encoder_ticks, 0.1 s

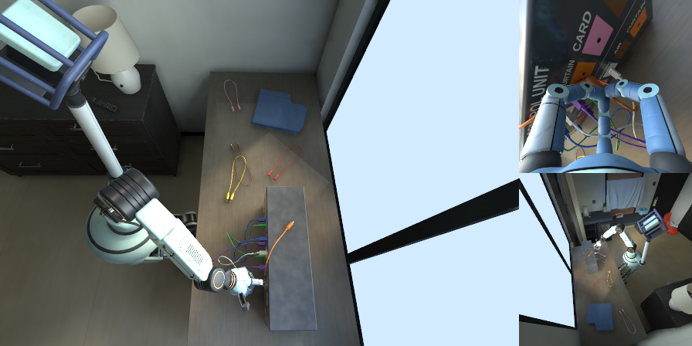R joints 49 21 113 72 27 83, 409 -367 164, 55 -12 -83, -81 18 -56, 1, tips 0 -9 131, 8 1 135, -8 2 134. Torso joints 217. Base. Camera 369 -411 1208, 13 43 -89, 98 -20 5
2607,2285,3335,2867,2360,2994,1,0,-9,131,8,1,135,-8,2,134,217,0,0,2048

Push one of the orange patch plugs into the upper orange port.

2601,2288,3325,2854,2353,3012,0,0,-4,128,-6,-4,124,5,-2,125,217,0,0,2048
